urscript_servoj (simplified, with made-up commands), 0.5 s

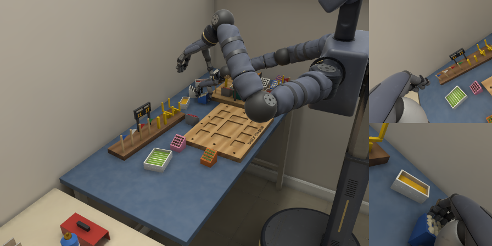R joints 61 23 -77 49 40 -34 40, 750 -197 33, 14 0 -99, 99 7 14, 50, tips 16 13 124, 21 78 125, 4 78 125, -13 78 121, -27 74 109. L joints 96 71 -55 107 82 -98 33, 488 368 473, 0 0 -100, -100 0 0, 96, tips 15 12 123, 21 -106 124, 4 -106 125, -13 -107 122, -28 -104 102. Torso joints 800. Base. Camera -65 1410 976, 43 -73 -53, -87 -49 -3
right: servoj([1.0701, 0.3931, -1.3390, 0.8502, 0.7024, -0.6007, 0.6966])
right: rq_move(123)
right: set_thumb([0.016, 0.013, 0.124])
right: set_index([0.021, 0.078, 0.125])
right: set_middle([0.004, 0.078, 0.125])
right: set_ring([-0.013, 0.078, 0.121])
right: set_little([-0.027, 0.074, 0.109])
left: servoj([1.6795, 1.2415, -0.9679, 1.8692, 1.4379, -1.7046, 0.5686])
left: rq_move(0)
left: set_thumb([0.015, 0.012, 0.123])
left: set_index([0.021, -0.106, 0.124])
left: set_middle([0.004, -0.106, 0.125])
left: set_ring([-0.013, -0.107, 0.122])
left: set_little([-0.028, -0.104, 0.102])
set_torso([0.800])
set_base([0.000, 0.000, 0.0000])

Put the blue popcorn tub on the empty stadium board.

right: servoj([1.0209, 0.4884, -1.3018, 1.3985, 0.4266, -0.9992, 1.0518])
right: rq_move(161)
right: set_thumb([0.016, 0.028, 0.122])
right: set_index([0.021, 0.069, 0.124])
right: set_middle([0.004, 0.073, 0.124])
right: set_ring([-0.013, 0.077, 0.121])
left: servoj([1.6786, 1.2413, -0.9685, 1.8677, 1.4373, -1.7036, 0.5674])
